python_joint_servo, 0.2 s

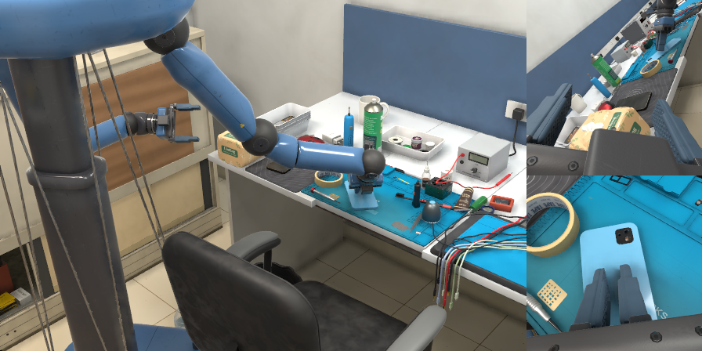R joints 73 29 48 43 -78 83, 373 -667 781, 65 15 -74, 23 -97 1, 15. L joints -19 7 77 93 -67 -147, 466 -131 931, 7 -100 2, -64 -6 -77, 94. Torso joints 686. Base. Camera -1325 -737 1774, 85 19 -49, 19 -98 -4
right.servo_j([1.275, 0.504, 0.841, 0.753, -1.357, 1.455])
right.gripper.move(0.015)
left.servo_j([-0.330, 0.121, 1.349, 1.632, -1.174, -2.561])
left.gripper.move(0.094)
torso.move(0.686)
base.move(0.000, 0.000, 0.000)

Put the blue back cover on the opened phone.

right.servo_j([1.271, 0.502, 0.845, 0.739, -1.355, 1.465])
left.servo_j([-0.334, 0.125, 1.349, 1.629, -1.169, -2.557])
